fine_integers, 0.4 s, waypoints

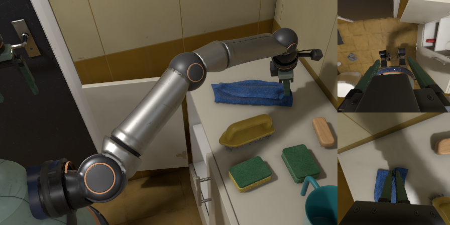R 317 -787 890, 13 -24 -96, -92 34 -21, 8. L 346 -37 1084, 0 0 -100, 0 -100 0, 80. Camera -378 -351 1686, 67 -6 -74, -21 -97 -11
31684,-78686,89034,17395,-25492,4232,791,34579,-3696,108404,31402,28,-10,8000

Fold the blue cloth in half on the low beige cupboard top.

31964,-78812,88519,17554,-25333,4329,802,34577,-3714,108407,31399,24,-17,8000
